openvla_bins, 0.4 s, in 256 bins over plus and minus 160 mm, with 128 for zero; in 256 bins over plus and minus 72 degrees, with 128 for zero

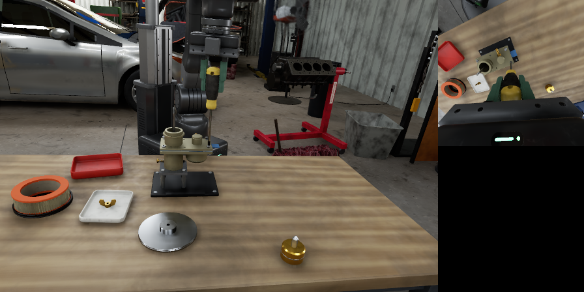R -15 -145 732, -7 92 39, 99 13 -11, 32. Base. Camera 439, 7 -92 -39

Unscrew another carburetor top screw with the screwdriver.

128 123 125 126 144 135 51 128 128 128
